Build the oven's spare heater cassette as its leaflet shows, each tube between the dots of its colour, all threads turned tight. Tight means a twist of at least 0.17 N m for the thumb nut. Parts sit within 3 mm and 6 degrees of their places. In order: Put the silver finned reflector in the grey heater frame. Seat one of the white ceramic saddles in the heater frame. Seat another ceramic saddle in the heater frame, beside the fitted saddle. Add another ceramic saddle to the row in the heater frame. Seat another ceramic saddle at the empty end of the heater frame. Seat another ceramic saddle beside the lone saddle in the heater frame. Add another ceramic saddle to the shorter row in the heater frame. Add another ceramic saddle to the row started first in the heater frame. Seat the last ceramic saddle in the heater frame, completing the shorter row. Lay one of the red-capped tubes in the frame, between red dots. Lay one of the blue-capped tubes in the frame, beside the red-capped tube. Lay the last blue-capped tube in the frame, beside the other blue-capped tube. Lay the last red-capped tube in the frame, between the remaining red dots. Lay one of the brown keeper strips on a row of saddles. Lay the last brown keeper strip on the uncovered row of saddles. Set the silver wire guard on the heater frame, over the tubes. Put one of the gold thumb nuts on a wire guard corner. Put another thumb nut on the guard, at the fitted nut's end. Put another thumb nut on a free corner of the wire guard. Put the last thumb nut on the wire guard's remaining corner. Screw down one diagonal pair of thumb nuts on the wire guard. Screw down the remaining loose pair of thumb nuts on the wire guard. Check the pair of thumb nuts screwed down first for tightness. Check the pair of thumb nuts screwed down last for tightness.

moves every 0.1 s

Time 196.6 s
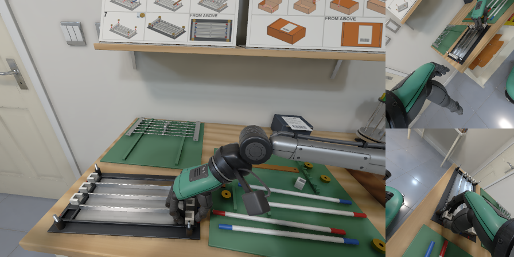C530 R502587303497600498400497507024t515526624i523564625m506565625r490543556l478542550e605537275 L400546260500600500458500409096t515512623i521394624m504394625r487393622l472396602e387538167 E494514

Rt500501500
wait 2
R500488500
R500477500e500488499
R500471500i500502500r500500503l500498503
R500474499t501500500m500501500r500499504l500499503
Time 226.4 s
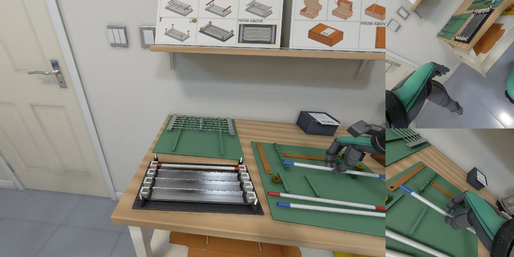C530 R609580335496600502516499599006t515537624i523557625m507558625r490540561l479540556e629539229 L400546260500600500458500409096t515512623i521394624m504394625r487393622l472396602e387539168 E494514

R448493500500499498500
R444499500500498498500r500501497l500500498
R444500500
R443500499500498500500
R443500499499498499500r499501498l500501498e490495533
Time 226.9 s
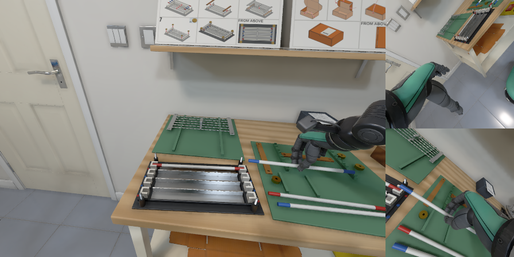C530 R579578336498600502513498599006t515537624i523557625m507557625r490541558l479540553e627538241 L400546260500600500458500409096t515512623i521394624m504394625r487393622l472396602e387539167 E494514

R444500499
R444499500500499499500
R444500499500498499500r500502499l500501499
R444499500500498499500e475494540
R444499500500498499500e472493539
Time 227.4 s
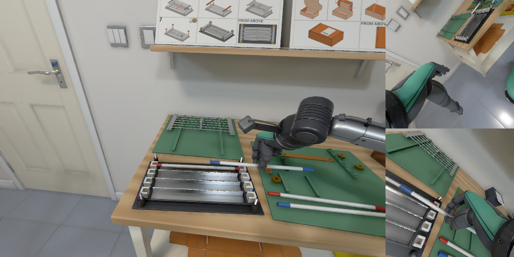C530 R550578336500600501510499599006t515537624i523557625m507557625r490543556l478541551e617535261 L400546260500600500458500409096t515512623i521394624m504394625r487393622l472396602e387539167 E494514

R444499500e468493538
R444500499500498499500e463494537
R444500499500498499500
R444500499500498499500
R448501500500499499500
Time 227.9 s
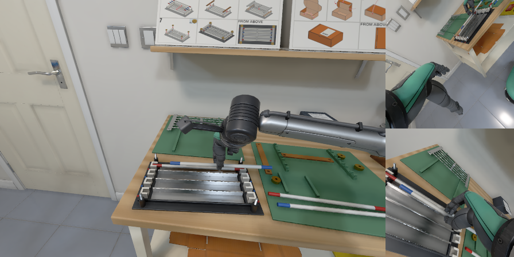C530 R520578336502600501507499600006t515537624i523557625m507557625r490543556l478542551e598533280 L400547261500600500458500409096t515512623i521394624m504394625r487393622l472396602e387539168 E494514

R463506500500498498500
R480511500e481500510
R492509499501498499500
R498504500
R499501500
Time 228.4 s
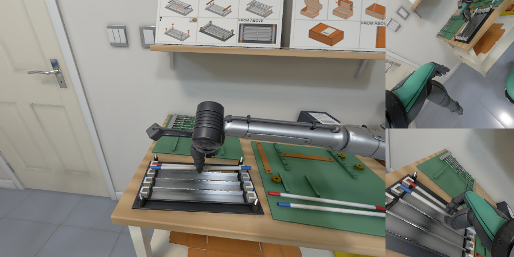C530 R509581336505600501505498600006t515537624i523557625m507557625r490543556l478542551e588532286 L400546260500600500458500409096t515512623i521394624m504394625r487393622l472396602e387539167 E494514

hold
hold
hold
hold
R499502499499500501500
R498505499499499502500
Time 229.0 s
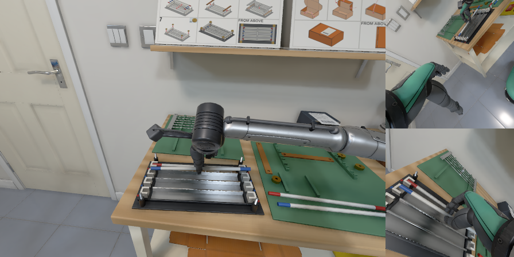C530 R509582336504600501504499600006t515537624i523557625m507557625r490543556l478542551e588533286 L400546260500600500458500409096t515512623i521394624m504394625r487393622l472396602e387539167 E494514

R499508499499499502500
R500509500
R498506500
R496503500
R497503499500500502500t500509497i500495498m499494497
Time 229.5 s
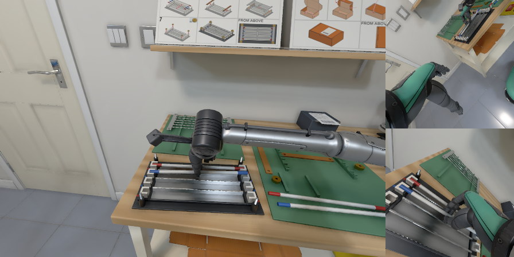C530 R508585336502600500504500600006t515537624i523557625m507557625r490543556l478542551e588535286 L400546260500600500458500409096t515512623i521394624m504394625r487393622l472396602e387539167 E494514

R499505499500500504500
R501504500
R502502500500500502500t500507498i499497499m500496498
Rt500502500i499499500m500499500
Rt500499500i500501500m500501500
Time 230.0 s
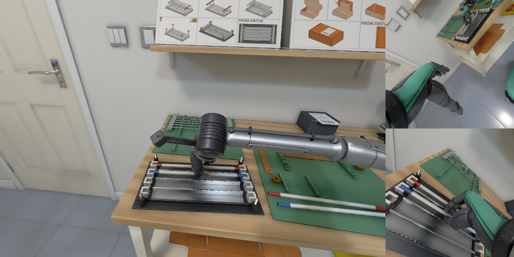C530 R508587336498600500504500600006t515537624i524558625m506558625r490543556l478542551e590536285 L400546260500600500458500409096t515512623i521394624m504394625r487393622l472396602e387539167 E494514

Rt500498500i500501500m500501500
Rt500497500i500502500m500502500
Rt500496500i500503500m500503500
Rt500494500i500505500m500505500
Rt500493500i500506500m500505500
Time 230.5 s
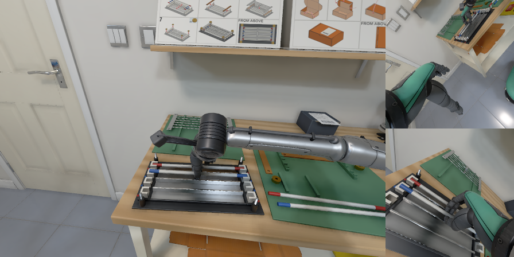C530 R508587336498600500504500600009t515536623i523559624m506560624r490543556l478542551e590536285 L400546260500600500458500409096t515512623i521394624m504394625r487393622l472396602e387539168 E494514

R500501500t500493501m500505501
Rt500492502i501506501
Rt500492502
Rt500491502i501506502m501503501
Rt500491502
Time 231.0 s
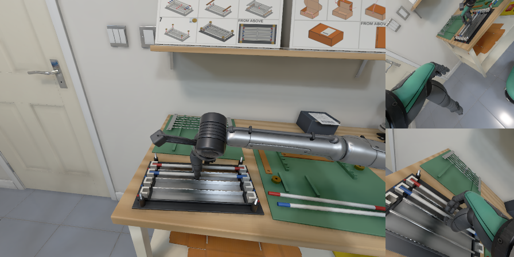C530 R508586336498600501504499600014t515534623i524563625m507563624r490543556l478542551e590536285 L400546260500600500458500409096t515512623i521394624m504394625r487393622l472396602e387539168 E494514

Rt500491502i501505502
Rt500498501i500502501m500500501r500497510l501497509
R500501499t500506499i499497499m499497499r500498508l501498507
R500493499i499495498r500499503l501499503
R500482500m499497499
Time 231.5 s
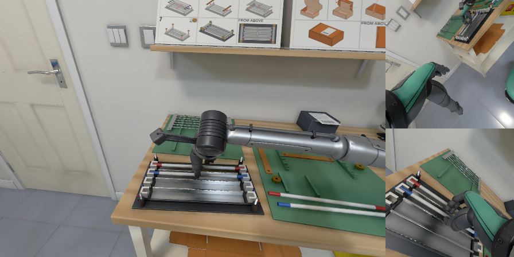C530 R508585336498600500504500600013t515534623i523563625m506562624r490541563l479539557e590536285 L400546260500600500458500409096t515512623i521394624m504394625r487393622l472396602e387539167 E494514

R500475500t500496501i500500501m500501501r500500502l500500502
R500475500i500501501r500499505l500500503e500488499
R500485499
Rl500500502
R500500500
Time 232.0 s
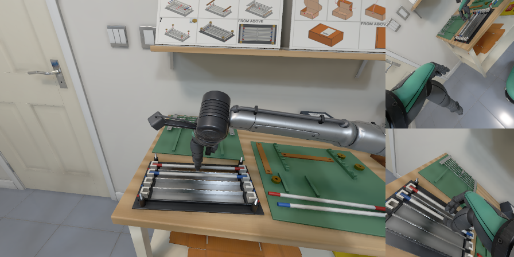C530 R508577336498600500504500600017t515531624i523563625m506563625r490540566l479539559e590532285 L400546260500600500458500409096t515512623i521394624m504394625r487393622l472396602e387539168 E494514

hold
hold
Rt499495501i500507502m500497498
Rt499483502i498518502m499486486
Rt500471502i496532501m499482468
Rt501466499i494531498m500485458
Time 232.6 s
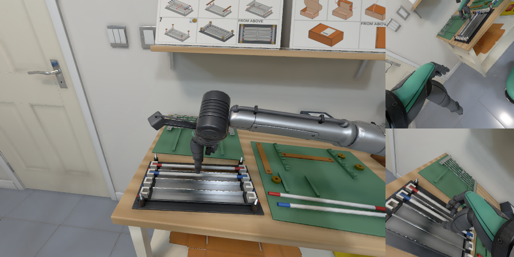C530 R508577336498600500504500600034t514516627i522580628m505549611r490540566l478539560e590532285 L400546260500600500458500409096t515512623i521394624m504394625r487393622l472396602e387539167 E494514

Rt501475497i495525496m501493467
Rt500484496i495513496m501498484
Rm500499494
Rt500495499m500501495
hold
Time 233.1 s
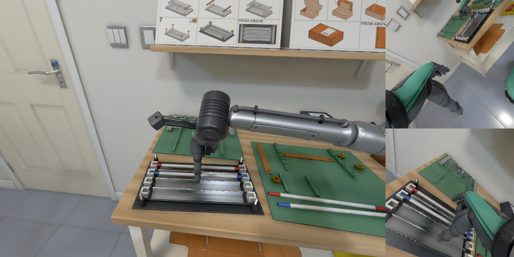C530 R508577336498600500504500600071t515488623i515605623m506543577r490540566l478539560e590532285 L400546260500600500458500409096t515512623i521394624m504394625r487393622l472396602e387539167 E494514

hold
hold
hold
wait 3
R511500497t500505501i500490502
R524500493t500511502i500485502
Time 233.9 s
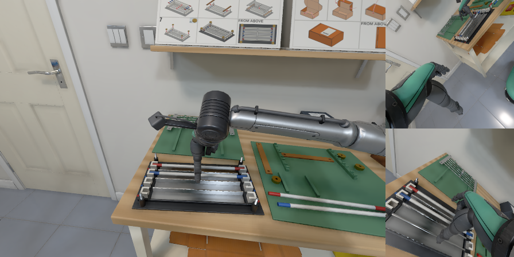C530 R509577336498600500504500600071t515488623i515604624m506544574r490540566l478539560e591532284 L400546260500600500458500409096t515512623i521394624m504394625r487393622l472396602e387539167 E494514

R539500489501501500500t500514501i500483496
R548499486t500512501i500487491e541501471
R553500485i501488484e542502465
R554500485500501499500i501489487e542503460
R554500485500502499500t499500497i501490491e538505457
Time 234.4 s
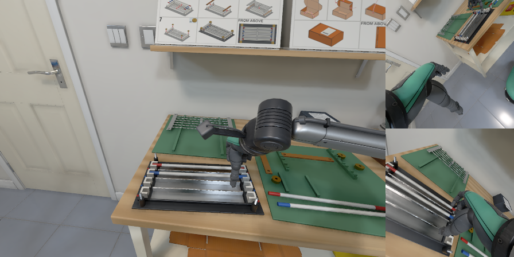C530 R533577329498600502505498600042t516504625i516578611m506544574r490540566l478539560e611534269 L400546260500600500458500409096t515512623i521394624m504394625r487393622l472396602e387539167 E494514

R554499485t500504494i501490497e536506452
R554499485500501500500t500509487i501490499e532505448
R553500485500501500500t501512483i501495500
R553500485t501510486i501495500
R553500485500501499500t501509492
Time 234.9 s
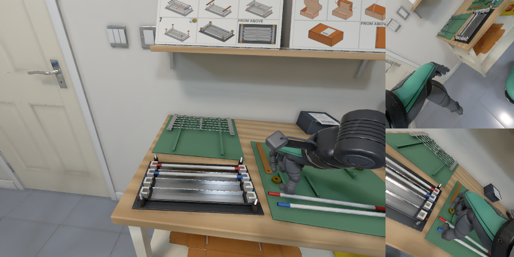C530 R561577321499600503507498600024t516516609i517567608m506544574r490540566l478539560e626537241 L400546260500600500458500409096t515512623i521394624m504394625r487393622l472396602e387539167 E494514

R554500485500502499500t501509498
R554500485t501510500i499500500
R554500485501501500500t499500500i500497499m500500499r500500499l500500499
R551503486501501500500t500499500i500499500m500500501r499500500l501500500e499509451
R541512489t500502500m500500501r499500500
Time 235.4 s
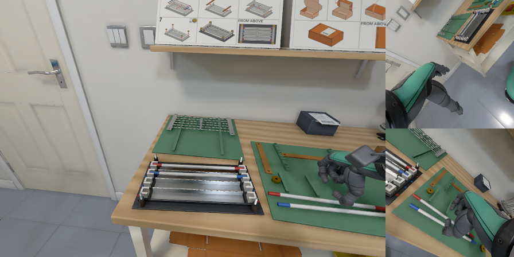C530 R588577313499600504509496599015t516524606i518564607m506544574r490540566l478539559e629540213 L400546260500600500458500409096t515512623i521394624m504394625r487393622l472396602e387539168 E494514

R528523493500502499500t501503500i500501501m500500501r500500501
R514528496t501505500i500501500
R504525499t500501499i500499499r501500500
R500515500t500503498i500496498m500500498r500500498l500500498
Rt500500499i500499500m500500499r500500499l500499500
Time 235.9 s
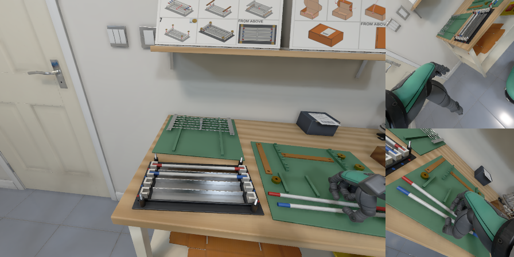C530 R596588310500600504511496599011t517528606i518563607m506544574r490540566l479539559e628541206 L400546261500600500458500409096t515512623i521394624m504394625r487393622l472396602e387539167 E494514

R500500500t500502500i500498500m500500499r500500499l500500499
Rt500500501i499502501m500500501r500500501l500500501
hold
hold
R500504500501501500500i500501500
R499509500
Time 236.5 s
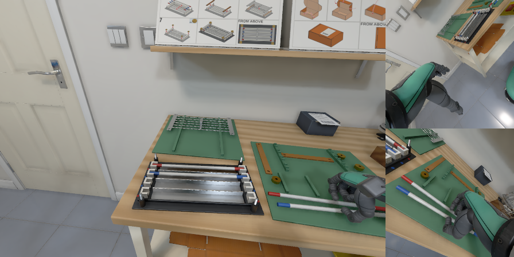C530 R596590310501600505512495599010t517529606i518564608m506543574r490540566l479539560e628541206 L400546261500600500458500409096t515512623i521394624m504394625r487393622l472396602e387539167 E494514

R499514499
R500515500
R500511500
R500508499t500502500i500499502
Rt500505500i500499503
